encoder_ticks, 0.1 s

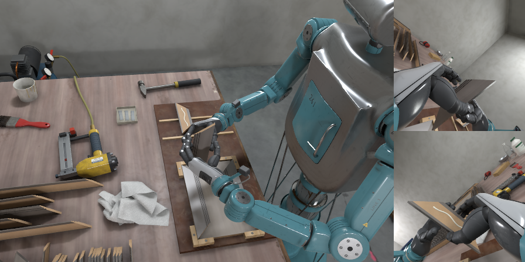R joints 9 18 -30 106 47 -11 61, 481 -11 1029, 24 97 0, 97 -24 0, 50, tips 15 14 124, 21 78 125, 4 79 125. L joints 27 25 -34 91 115 -35 9, 483 9 1063, -23 -97 2, -97 22 -3, 64, tips 15 -7 125, 21 -86 125, 4 -87 125. Torso joints 380. Base. Camera 684 663 1784, -19 -69 -70, -98 19 8
2149,2253,1706,3252,2587,1920,2746,50,15,14,124,21,78,125,4,79,125,2358,2328,1666,3085,3361,1646,2153,64,15,-7,125,21,-86,125,4,-87,125,380,0,0,2048

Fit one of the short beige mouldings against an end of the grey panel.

2149,2253,1706,3252,2587,1920,2746,35,15,24,123,21,70,124,4,76,124,2358,2321,1663,3085,3356,1651,2150,61,15,-10,125,21,-84,125,4,-85,125,380,0,0,2048
